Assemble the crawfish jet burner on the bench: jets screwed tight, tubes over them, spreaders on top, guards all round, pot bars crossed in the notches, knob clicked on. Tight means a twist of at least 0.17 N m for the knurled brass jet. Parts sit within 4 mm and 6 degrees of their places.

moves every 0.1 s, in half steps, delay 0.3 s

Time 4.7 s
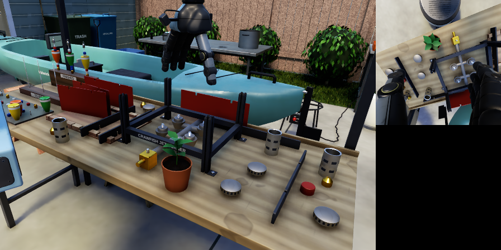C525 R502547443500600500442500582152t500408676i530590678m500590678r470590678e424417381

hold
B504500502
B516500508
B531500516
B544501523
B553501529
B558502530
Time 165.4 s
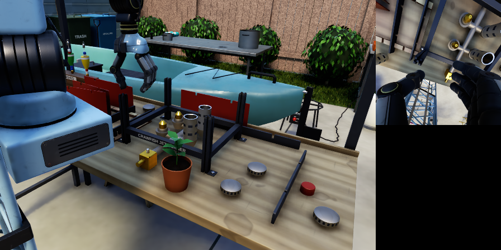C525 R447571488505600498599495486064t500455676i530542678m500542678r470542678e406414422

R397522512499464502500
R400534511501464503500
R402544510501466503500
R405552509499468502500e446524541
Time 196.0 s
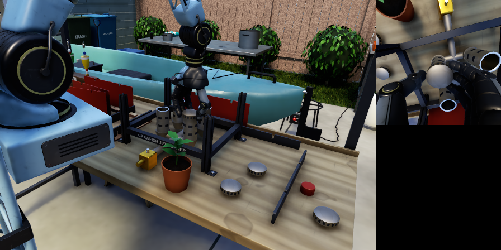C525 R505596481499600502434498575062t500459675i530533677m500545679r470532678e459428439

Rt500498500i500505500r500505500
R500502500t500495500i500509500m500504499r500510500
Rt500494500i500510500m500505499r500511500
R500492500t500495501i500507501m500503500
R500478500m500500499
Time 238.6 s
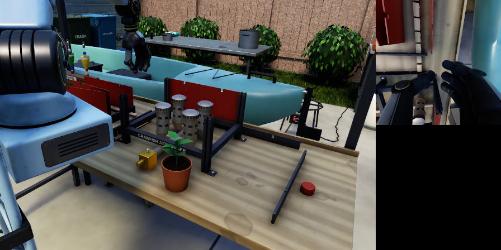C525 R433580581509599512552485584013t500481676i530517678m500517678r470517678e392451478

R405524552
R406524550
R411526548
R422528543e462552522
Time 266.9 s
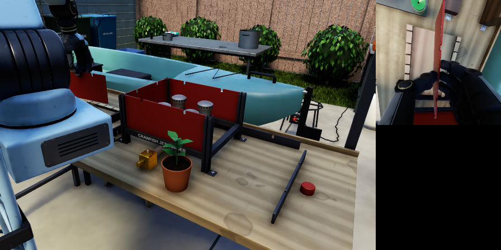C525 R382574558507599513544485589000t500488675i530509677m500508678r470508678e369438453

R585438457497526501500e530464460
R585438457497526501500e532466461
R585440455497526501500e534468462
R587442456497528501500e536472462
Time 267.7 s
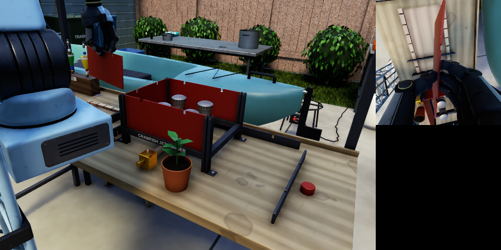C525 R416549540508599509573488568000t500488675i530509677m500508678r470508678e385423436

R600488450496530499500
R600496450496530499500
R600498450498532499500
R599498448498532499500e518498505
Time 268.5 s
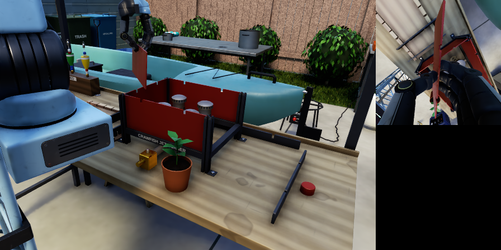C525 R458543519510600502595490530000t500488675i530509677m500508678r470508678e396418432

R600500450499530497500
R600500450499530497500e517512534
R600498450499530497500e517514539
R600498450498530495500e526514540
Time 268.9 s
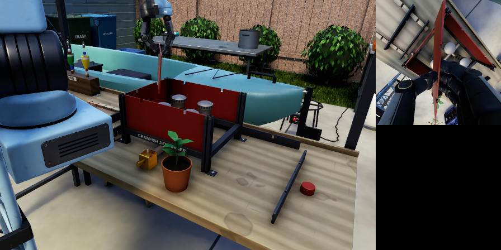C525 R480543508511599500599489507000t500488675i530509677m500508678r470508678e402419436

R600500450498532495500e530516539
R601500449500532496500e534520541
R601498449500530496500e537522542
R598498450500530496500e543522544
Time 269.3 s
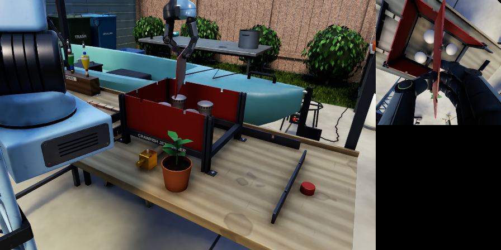C525 R502543497512599496598488484000t500488675i530509677m500508678r470508678e408422444

R595504453500528496500e546524543
R585510457500526496500
R569512466500522496500
R550512474501516496500
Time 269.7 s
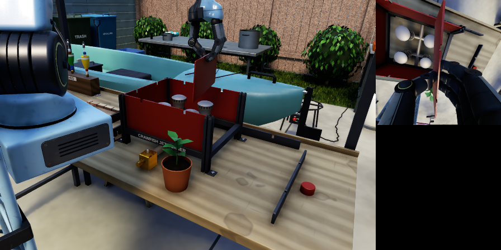C525 R523543486513599493591485462000t500488675i530509677m500508678r470508678e417427454

R530512484501508498500
R514510492501504498500
R503506497
hold
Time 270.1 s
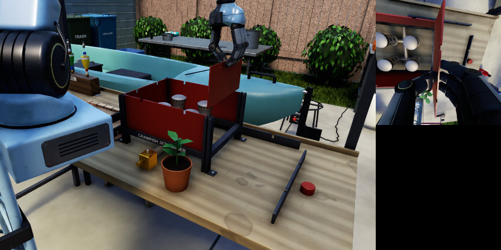C525 R537547479513599491585484449000t500488675i530509677m500508678r470508678e425431459

R500498500
hold
hold
R500502500
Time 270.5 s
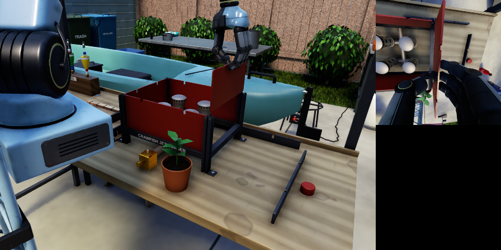C525 R538548478514599491584484448000t500488675i530509677m500508678r470508678e425432459

R501508498
R501512498
R500516500500498500500
R500522500
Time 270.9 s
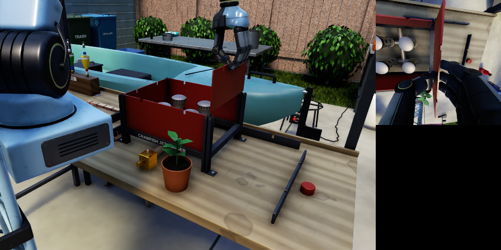C525 R538548478514599491584483448000t500488675i530509677m500508678r470508678e425432460

R501528498
R501540498
R500550500
R500556500e513524528
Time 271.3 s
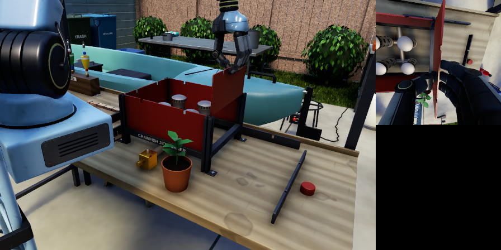C525 R538554478514599491585483449000t500488675i530509677m500508678r470508678e427433461

R500558500e513524528
R498560499e517522523
R499558497
R501556498
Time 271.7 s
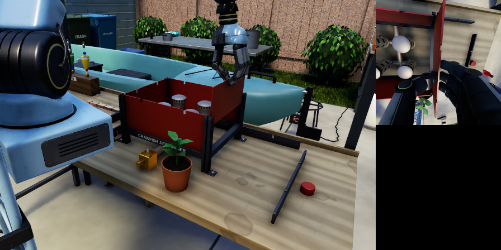C525 R538564478514599491585484449000t500488675i530509677m500508678r470508678e430438467

R500556500
R498546499
R498536499
R498520499
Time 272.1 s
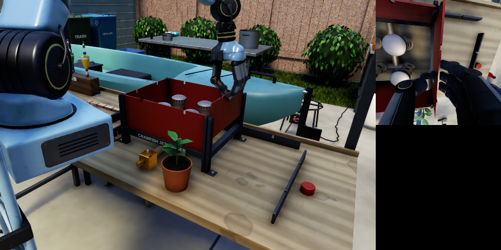C525 R538579478514599491585484449000t500488675i530509677m500508678r470508678e435443471

R500510500
hold
hold
hold
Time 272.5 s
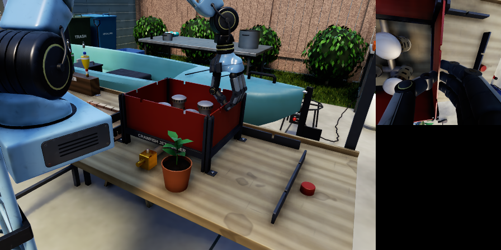C525 R538585478514599491585484449000t500488675i530509677m500508678r470508678e437445473

R500500500t500520490i500489495m500487495r500489495
R500502500t500507497i500496498m500496498r500496498
Rt500499500i500501500m500501500r500501500
hold
Rt500499500
Ri500501500m500501500r500501500
Rt500497500i500503500m500503500r500503500
R500500500t500499500i500502500m500501500r500502500
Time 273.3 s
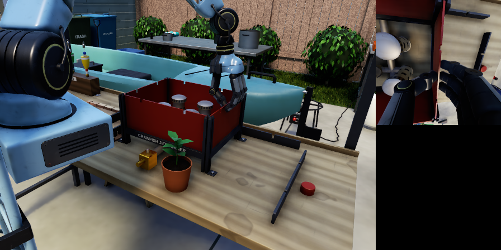C525 R538585478514599491585484449003t500485675i530512678m500511678r470511678e437445473

R501490498t500495500i500504500m500504500r500505500
R501478498i500504500m500505500r500505500
R504464495t500497500
R512454490
R526454478i500501500
R539466466498502499500
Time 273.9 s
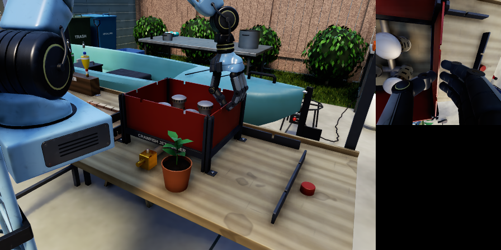C525 R538580478514599491585484449011t500481675i530516678m500516678r470516678e436443471

R552490453e536506496
R561516446e555516502
R568540440e572524502
R568554438501502498500
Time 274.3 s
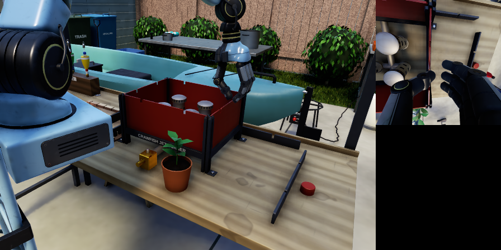C525 R546574471514599491584483449013t500481675i530517678m500517678r470517678e440441468

R567562438
R566564439499502497500
R566566439
R566566439
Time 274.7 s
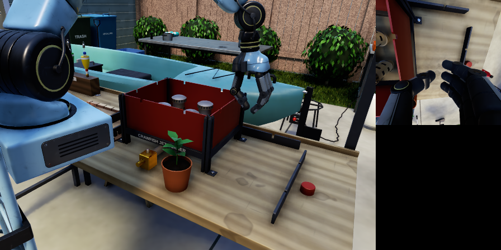C525 R559583459514599490584483448013t500481675i530517678m500517678r470517678e457447468

R566564439501502498500
R565564441e582548486
R559566446
R553568452500500496500
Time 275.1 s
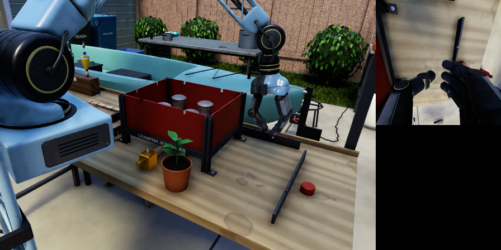C525 R573597446514598489583482448013t500481675i530517678m500517678r470517678e476457466

R544560459
R530548471
R518534486
R509522493501502498500
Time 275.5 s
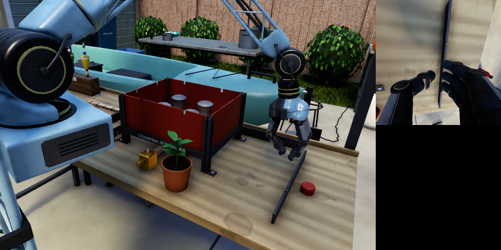C525 R585612434515598489583481447013t500481675i530517678m500517678r470517678e491467463

R503510499
hold
R498500499
hold
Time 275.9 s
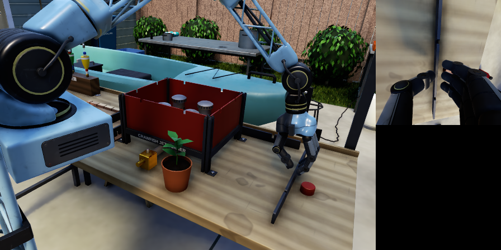C525 R589619431516598489582481446013t500481675i530517678m500517678r470517678e496471461

hold
hold
hold
R498500499
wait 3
R500504500
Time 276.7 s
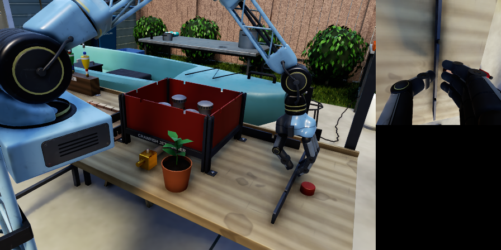C525 R588619431516598489582481446013t500481675i530517678m500517678r470517678e496471461

R500512500
R500522500
R500530500i500499500m500497499r500498500
R500532500t500504500i500496500m500494499r500495500
R499528502t500504501m500495500
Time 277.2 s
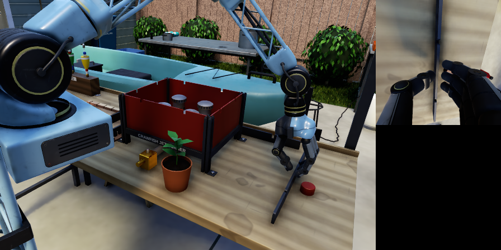C525 R589621431516598489582481446013t500481675i530517678m500517678r470517678e497472461

R499518502i500496500m500496500r500495500
R500512500t500504500i500496500m500501500r500495500
Rt500499500i500496500m500502500r500500499
Rt500505498i500498499m500497499r500497499
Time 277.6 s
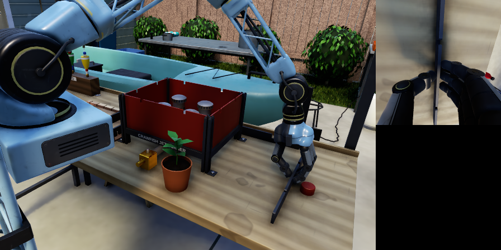C525 R588627431516598489582481446005t500484676i530513678m500512678r470513678e499475461

Rt500516493i500493497m500490497r500491497
Rt500525487i500488494m500485494r500485494
Rt500528485i500485493m500484493r500484493
Rr500484493
hold
Rt500526486
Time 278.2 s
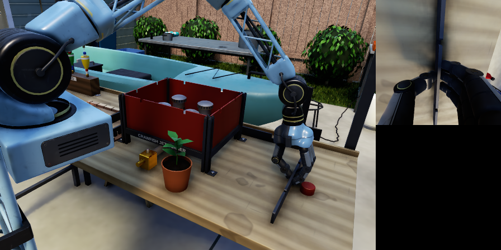C525 R589627431516598489582481446001t500487675i530511677m500511678r470511678e499476461

hold
R500498500
R500492500
R500476500
R497456501500498500500e478478507
R491436507500496500500e466464506
R485420518500492500500
R476412525499488502500
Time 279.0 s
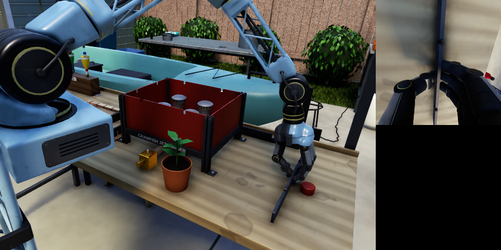C525 R589623431516598489582481447001t500487675i530511677m500511678r470511678e497473461

R468408533499484504500
R459410540499478504500
R454412547499476504500
R452414548498474506500e429446501
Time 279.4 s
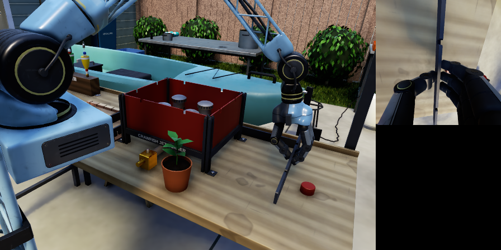C525 R584606436516598491587481454001t500487675i530511677m500511678r470511678e487461461

R452414548498474506500
R451414550499474504500
R452412548499474504500
R451416550499474504500
